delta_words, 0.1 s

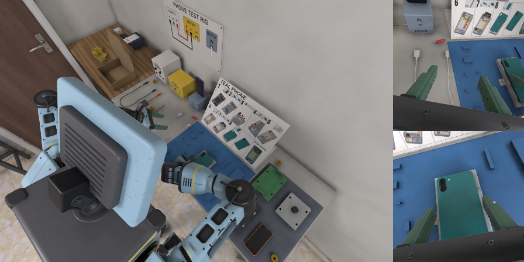R -45 897 364, 52 72 46, 66 0 -75, 79. L -217 787 556, 73 64 25, 34 -2 -94, 70. Base. Camera 945, -5 85 53, 100 5 0

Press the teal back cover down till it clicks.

R right 2 down 3 away 1 tipaway 0 close 33 L right 0 B500500500
